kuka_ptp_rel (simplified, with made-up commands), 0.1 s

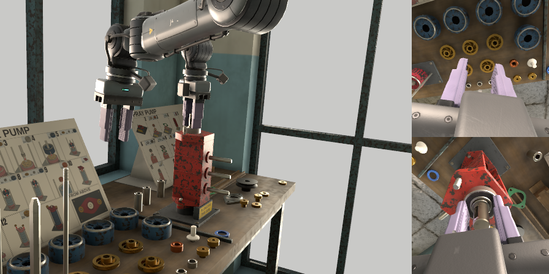R joints 68 8 -118 103 -64 -28 103, 263 -17 277, 0 0 -100, 99 -17 0, 36. L joints -43 6 -2 127 8 -81 -6, 200 276 277, 6 7 -100, -7 -99 -7, 36. Torso joints 737. Base. Camera -573 749 452, 70 -69 -18, -69 -72 7

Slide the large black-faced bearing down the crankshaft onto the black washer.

R: PTP_REL {A1 -0.26, A2 -0.02, A3 -0.16, A4 -0.33, A5 0.31, A6 -0.14, A7 -0.33}
